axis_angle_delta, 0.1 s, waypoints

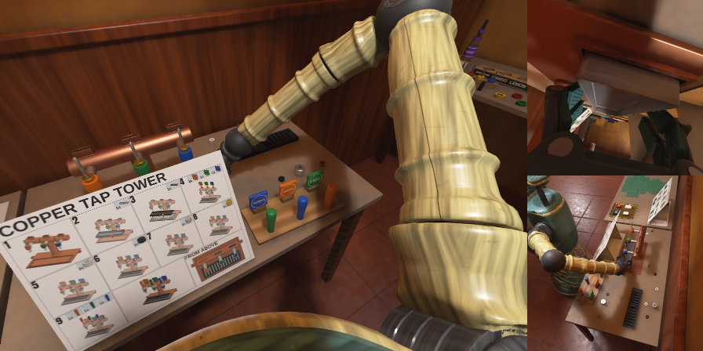R 673 -15 762, -10 81 -58, -99 -12 0, 89. Base. Camera 125 -33 1322, 66 -29 -69, -40 -92 0

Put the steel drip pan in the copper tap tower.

position: 0.0 0.0 -0.3; rotation: 0.95 -0.09 -0.31 0.3; gripper: 7.6
base: 0.0 0.0 0.0
